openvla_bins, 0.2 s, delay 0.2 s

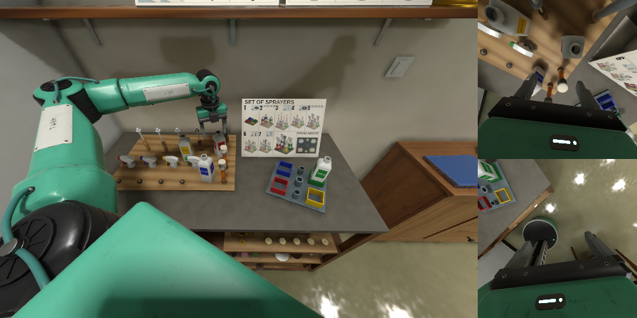R 513 71 200, 0 70 72, 87 35 -34, 110. L -106 -116 695, 1 69 72, 93 -26 25, 80. Base. Head 29 46. Camera 1487, 0 -70 -72

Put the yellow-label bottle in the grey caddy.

128 128 128 128 128 128 255 91 121 134 128 140 139 185 128 128 128 128 128
